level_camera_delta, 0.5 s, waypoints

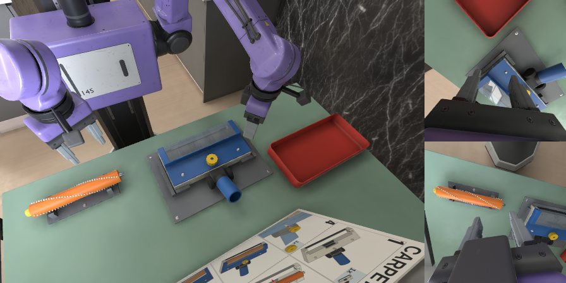R -258 425 260, 0 100 0, 61 0 79, 56. L 136 470 372, 0 100 0, -42 1 -91, 56. Base. Camera 599, 4 83 56, 100 -5 0

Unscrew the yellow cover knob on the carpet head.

R464532470500631501500 L395505441499610501500 B500500500
